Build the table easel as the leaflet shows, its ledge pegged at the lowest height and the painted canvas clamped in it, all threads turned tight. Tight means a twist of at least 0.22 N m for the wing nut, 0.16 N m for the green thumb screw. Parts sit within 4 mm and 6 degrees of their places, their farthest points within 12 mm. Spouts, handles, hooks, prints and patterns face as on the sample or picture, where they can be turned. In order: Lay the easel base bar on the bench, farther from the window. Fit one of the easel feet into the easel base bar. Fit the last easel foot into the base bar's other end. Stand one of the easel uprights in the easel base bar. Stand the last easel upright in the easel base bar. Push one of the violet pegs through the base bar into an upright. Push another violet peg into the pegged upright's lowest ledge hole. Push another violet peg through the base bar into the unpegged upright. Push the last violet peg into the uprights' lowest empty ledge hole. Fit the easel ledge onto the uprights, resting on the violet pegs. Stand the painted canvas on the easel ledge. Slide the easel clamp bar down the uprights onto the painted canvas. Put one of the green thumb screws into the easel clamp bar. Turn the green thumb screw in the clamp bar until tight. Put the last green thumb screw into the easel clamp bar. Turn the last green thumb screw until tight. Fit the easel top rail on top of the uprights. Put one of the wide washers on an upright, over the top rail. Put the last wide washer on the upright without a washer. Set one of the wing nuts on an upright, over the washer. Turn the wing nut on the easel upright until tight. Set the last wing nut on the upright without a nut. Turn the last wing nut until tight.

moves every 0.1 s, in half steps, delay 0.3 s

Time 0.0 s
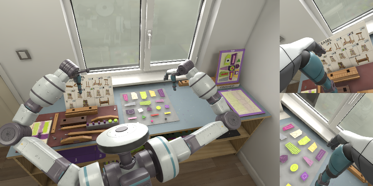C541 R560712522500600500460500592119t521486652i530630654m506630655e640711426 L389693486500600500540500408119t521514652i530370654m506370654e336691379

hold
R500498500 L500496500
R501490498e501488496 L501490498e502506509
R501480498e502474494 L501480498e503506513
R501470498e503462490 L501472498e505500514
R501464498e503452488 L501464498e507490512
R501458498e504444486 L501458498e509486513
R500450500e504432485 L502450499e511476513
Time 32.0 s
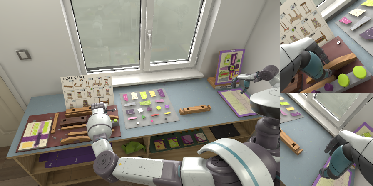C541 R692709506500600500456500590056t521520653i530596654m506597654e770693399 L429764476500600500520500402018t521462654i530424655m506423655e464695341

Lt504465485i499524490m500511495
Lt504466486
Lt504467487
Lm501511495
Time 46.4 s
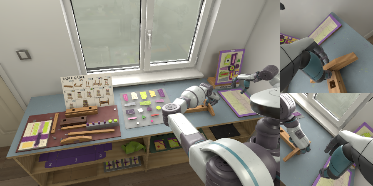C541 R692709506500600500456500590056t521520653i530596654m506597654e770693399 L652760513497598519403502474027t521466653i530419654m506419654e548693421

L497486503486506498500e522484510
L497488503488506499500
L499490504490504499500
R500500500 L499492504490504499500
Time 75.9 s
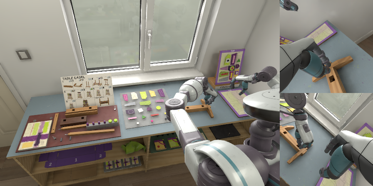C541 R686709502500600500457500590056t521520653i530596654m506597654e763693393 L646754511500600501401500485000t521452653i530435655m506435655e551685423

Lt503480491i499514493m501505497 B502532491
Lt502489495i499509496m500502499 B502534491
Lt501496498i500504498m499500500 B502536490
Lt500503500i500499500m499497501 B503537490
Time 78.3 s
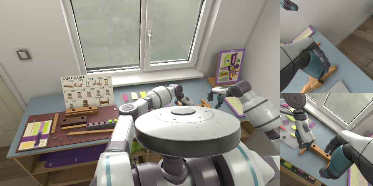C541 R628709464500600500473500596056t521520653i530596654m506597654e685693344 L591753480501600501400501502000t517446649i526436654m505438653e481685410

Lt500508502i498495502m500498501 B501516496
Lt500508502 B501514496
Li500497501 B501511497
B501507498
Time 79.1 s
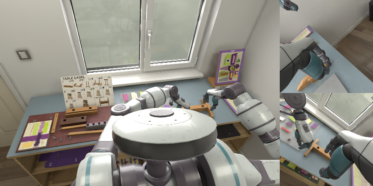C541 R621709461500600500476500597056t521520653i530596654m506597654e675693339 L583754477501600501400501505000t520450650i532436654m505436654e472685409

Lt503488495i500510496m500504498
Lt504495498i505507498m500502499
Lt501504501i498499501m500499501
Lt500508502i498496501m500498501
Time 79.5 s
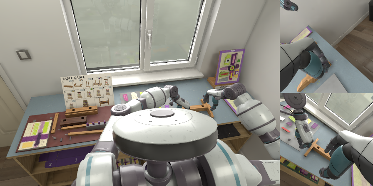C541 R621709460500600500476500597056t521520653i530596654m506597654e675693338 L584754477500600501400500505000t519444649i534439653m505438653e472685409

Li499497501m500498501
hold
Lt501498499i500502499m501501499
L498500499t503483494i499512495m501506497
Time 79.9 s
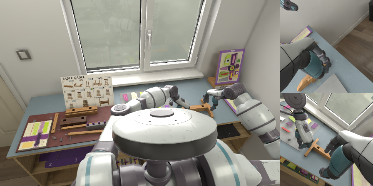C541 R621709460500600500476500597056t521520653i530596654m506597654e675693339 L584754477500600501400500505000t519448650i532436655m505436654e472685409

L483494495500494500500t504472489i497520491m501510495
L461484490499488502500t504474489i497518491
L432474484499480504500t503484493i498512494m501505497
R496500499i500499500m500499500 L413466479499474504500t503492497i502508497m501502499e379472505
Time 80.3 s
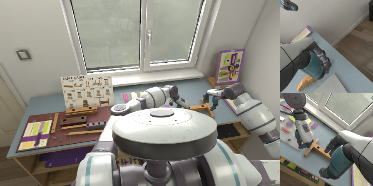C541 R621709460500600500476500597056t521520653i530596654m506597654e675693338 L583754476500600501400500504000t520447649i532438654m505438653e472685409

R480504499t500504500i500495500m500496500 L397462476497472503500t503499499i504504499m501500500e366464499
R459512499t500508500i500492500m500492500 L393462475497472503500t501507501i501498501m500498501e370462492
R432520498t500511500i500490500m500490500 L390464479497470503500t500508502i500497501m500498501e376464485
R407524498500502500500i500495500m500496500 L389466481499470504500e381462479
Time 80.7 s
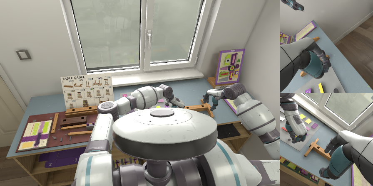C541 R621709460500600500476500597056t521520653i530596654m506596654e675693338 L569748473498600501401498489000t519445649i532437654m505438653e454682410

R393524496t500502500i500496500m500496500 L389468483499472504500t501499500i499502499m500501499e387464472
R388522495t500501500m500497500e496472555 L389468483499472502500t503483494i499512495m501505497e393466467
R392520492500500500500t500499500i500499500m500499500e485494558 L394472484498474501500t505471488i497520491m501509495e404470466
R399518492t501509499i500494499m500498500 L400474486499476504500m501508496e414474465
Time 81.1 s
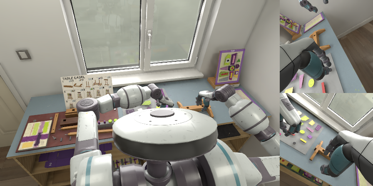C541 R605714460500600500477500597037t521530653i530586654m506588654e675690343 L546741468495600500405495468000t519452651i532434655m505436654e427674408

R399516492499502502500t500501500i501500500m500499500 L402476486499478504500t503484493i497511495m501505498e417476461
R391516490t500503500i500497500m500498500 L396474485499476502500t502493497i497505498m501503499e415476454
R385514488t500497501i500503501m500500501 L388474487499474502500t501500500i498500500m501500500e413474448
R381510487501500498500t500498501 L384474486501474502500t500507502i499497502m500498501e416476442
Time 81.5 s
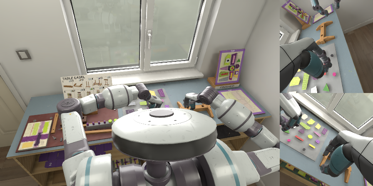C541 R583718458501600500477500597030t522533652i530582654m506585654e672689355 L524735465494600499413494451000t519443648i534440653m504438653e406668400

R381510487i500502500m500501500e420558576 L384476484501474502500t500508502i500496501e419480439
R383510487e418548573 L386474484501474502500i500497501e422480436
R386510486500502500500e411550569 L388478485499476502500e427480433
R386508484e401552567 L388480487499476502500t502490497i499508497m501504499e431482432
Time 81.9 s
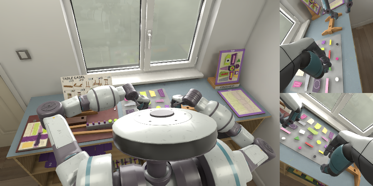C541 R560721456501600500478501598033t521531653i530584655m506585655e657705369 L501730462493600498423494436000t519446649i532436655m505437654e388663389

R384506486e398548564 L386480486499474502500t504476491i498517492m501508496e434484429
R382508485e393542560 L384480484501474502500t505470487i498521490m501510495e437486425
R382506483e390536555 L385478482501476502500t503480491i497513493m501506496e440484422
R384506484500502500500e389532551 L385480482502476501500t503489495i499508496m501504498e445484419
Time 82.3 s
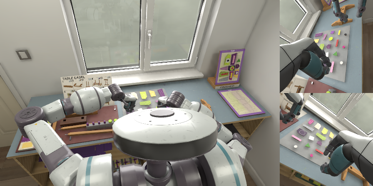C541 R536723453501600500479500598033t521531653i530585654m506585654e639716383 L477725459493600498436494423000t519448650i532438654m505437654e372659375

R386506484e388526547 L385482482502476501500t505496498i505505498m501502499e449486418
R384506484e390520541 L385484482502476501500t501504501i500499501m500499500e454488417
R384506484e389516537 L385484480502474501500t500508502i500496502m500498501e460490419
R384504484500502500500e388512532 L385484480502474501500e462490417
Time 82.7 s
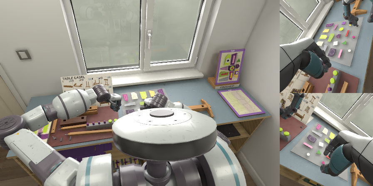C541 R512724450501600499480501598033t521531653i530585654m506585654e617724395 L453721455493600498451495413000t519444648i532439653m505437654e360656359

R384508484e388510526 L386484478500476500500e468490419
R384506484e391504521 L386482478500476500500t501497499i499503498m500502499e470490419
R384510484e393504515 L384486475502474501500t503482494i498512495m501506497e474492419
R384508484e396496516 L385488473502474501500t505471488i497520490m501510494e478492420
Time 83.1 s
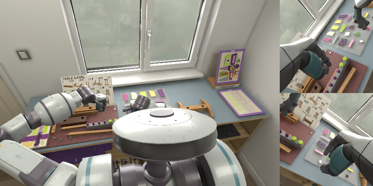C541 R488725447501600499481501598033t521531653i530585654m506585654e593728403 L429718451493600498468496405000t519451650i532435655m505435655e351654341

R384510484500502500500e413468533 L385488473502476501500t504475489i498516492m501508495e481492423
R384510484e428436553 L387486472502476499500t504484494i500512495m501505498e485492424
R386514486e433420559 L387488472502474499500t503492497i501507497m501503499e487492426
R388518487499502502500e430416554 L386490470502474499500t501503501i497496502m501501500
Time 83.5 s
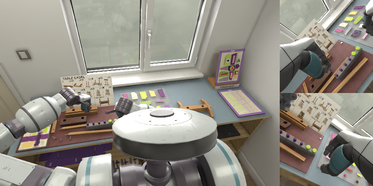C541 R463727443501600499482501598033t521531653i530585654m506585654e571728407 L405715446494600498485497401000t517445649i528437654m504438653e345652324

R387518488e424418544 L387488468502474499500t500510503i498493503m500499501
R387520488499502502500e412444520 L388490464502474499500t500510503i500494503m500498501
R387524488e402476495 L388492462501474498500t500510502
R387530490501502502500e401490482 L389492460501474498500
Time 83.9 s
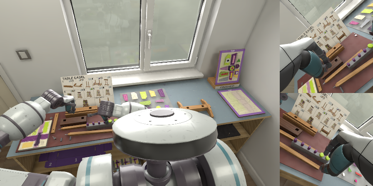C541 R439730440502600499484501599033t521531653i530585654m506585654e555713418 L382712440496600499503499400000t518442648i532440653m505436654e343651308

R390536493501502502500e408466490 L392490461502474499500t501497499i499504498m500502499
R393546496e413438501 L397492460502476499500t503482494i498513494m501507496
R400554502499502502500e417422503 L412492464502478499500t505470488i497520490m502511494
R409568509499504502500e418446488 L434498470501484498500t505475489i498516492m501509495
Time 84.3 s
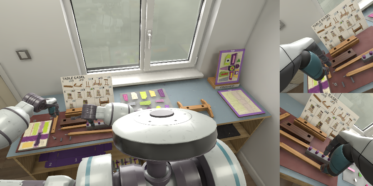C541 R416736438502600499485501599033t521531653i530585654m506585654e535705418 L359710432498600499522500403000t518452650i533434656m504435655e342650295

R424576513501504502500e429486471 L461498483500490500500t504485494i501511495m501505498
R444590514e446522463 L483500493t504492497i503507497m501503499
R465582514501502504500e468530466 Lt500504501i497495502m501501500
R487568509e487528478 Lt499512504i498492504m500499501
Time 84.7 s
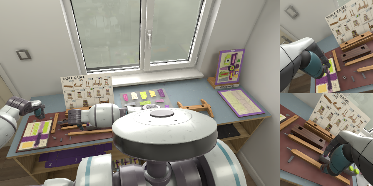C541 R394750439503600500487501599033t522531653i530585654m506585654e512692415 L341709424500600500536500407000t520440647i535444651m504437653e342649284

R499542504 Li499493503
R502522499 Lt499511503i501494502m500498500
Lt500511503m500498501
R500500500500500500500 Li502494503
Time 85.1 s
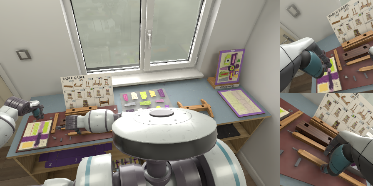C541 R389763441502600500488500599033t522531653i530585654m506585654e507696410 L341709425500600500536500407000t518442647i532440654m504437654e342649284

Lt500504501i500499500
R500506500 Lt502487496i498510496m501505497
R500516500 Lt504474490i497518491m501510494
R500524500 Lt505471488i497520491m501511494
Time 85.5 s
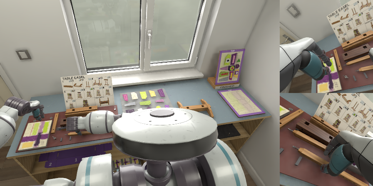C541 R389764441501600500488500599033t521531653i530585654m506585654e507697410 L341709424500600500536500407000t518452650i534433656m504434655e342649284

R500526500 Lt504481492i497512494m501507496
R500526500 Lt503492497i499506498m502504498
R500524500 Lt505499499i504503499m502502499
R500516500 Lt501507502i499496502m501500500
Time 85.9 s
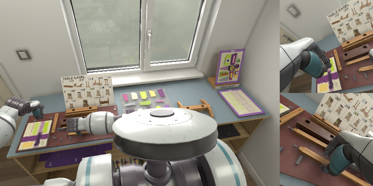C541 R389768441501600500488500599033t522531653i530585654m506585654e507698409 L341709424500600500536500407000t516442647i529440653m503437654e342649284

Lt500510503i500494503m500499501
Lt500509503
Rt500503500i500499500m500498500
Rt500506500i500496500m500495500 Lt501498499i499503498m500502499
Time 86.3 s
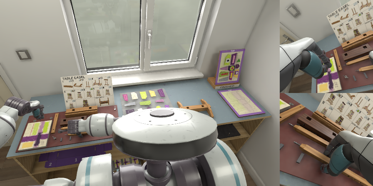C541 R389772441501600500488500599033t521531653i530585654m506585654e507701407 L341709424500600500536500407000t518443648i532440654m505436654e342649284

Lt503483494i498512494m501506497
Rt500505500i500495500m500495500 Lt505471488i497520490m501510495
Rt500505500i500495500m500495500 Lt504476489i498515492
Rt500505500i500495500m500495500 Lt504485494i501511495m501506497
